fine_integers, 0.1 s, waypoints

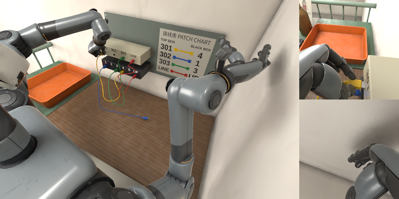R 561 -267 583, 89 37 26, 40 -91 -11, 96, tips 17 -13 122, 29 106 123, 6 107 125, -18 107 121. L 593 427 340, 57 14 -81, 51 -83 21, 0, tips 13 -36 122, 25 -58 125, 6 -45 64, -14 -43 57. Base. Camera 81 -277 733, 62 40 -68, 58 -81 5
56126,-26676,58273,-16839,-2284,-21495,9600,1685,-1272,12193,2906,10598,12349,560,10701,12461,-1797,10680,12108,59328,42663,34042,28133,8979,9540,0,1323,-3643,12225,2450,-5816,12455,560,-4502,6405,-1354,-4276,5674,0,0,0

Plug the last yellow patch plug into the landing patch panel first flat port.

56487,-26772,58100,-16774,-2282,-21462,9600,1682,-1267,12194,2905,10594,12350,560,10697,12462,-1797,10676,12109,59904,42488,33669,28153,8868,9520,0,3025,-6675,10764,2149,-2405,10452,560,-4502,6305,-1341,-4237,5672,0,0,0
